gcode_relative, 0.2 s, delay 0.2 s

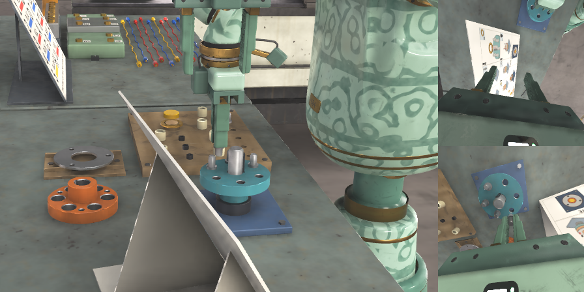R 363 181 127, -1 0 -100, -3 100 0, 11. L 411 385 303, -1 -9 -100, -100 -1 1, 59. Base. Camera 565 1196 515, -18 -91 -36, -98 18 4

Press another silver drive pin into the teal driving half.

T1 G91 G1 X-0.3 Y0.0 Z-9.0 A0.0 B0.0 C0.0 S0.0
